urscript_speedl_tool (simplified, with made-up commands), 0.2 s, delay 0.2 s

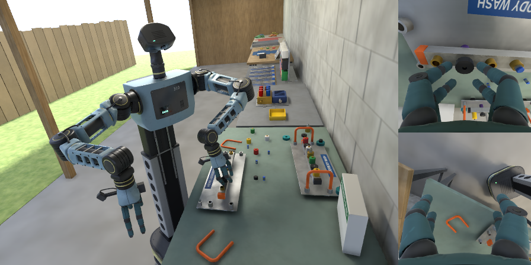R -281 577 626, 1 100 0, -26 0 97, 112, tips 18 -65 131, 19 65 131, -19 65 131, -19 -65 131. L 44 677 929, 30 95 -5, 19 0 98, 41, tips 18 28 131, 19 -29 131, -19 -24 130, -19 23 130. Base. Camera 1607, -5 43 90, 99 12 0

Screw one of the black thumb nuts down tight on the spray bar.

right: speedl(in_tool([0.000, 0.000, 0.000, 0.00, 0.00, 0.00]), a=5)
right: rq_move(0)
right: set_thumb([0.000, 0.000, 0.000])
right: set_index([0.000, 0.000, 0.000])
right: set_middle([0.000, 0.000, 0.000])
right: set_ring([0.000, 0.000, 0.000])
left: speedl(in_tool([0.007, 0.035, -0.001, -0.67, 0.01, -2.04]), a=5)
left: rq_move(164)
left: set_thumb([0.000, 0.000, 0.000])
left: set_index([0.000, 0.000, 0.000])
left: set_middle([0.000, -0.005, 0.003])
left: set_ring([0.000, 0.005, 0.003])
set_base([0.000, 0.000, 0.00])
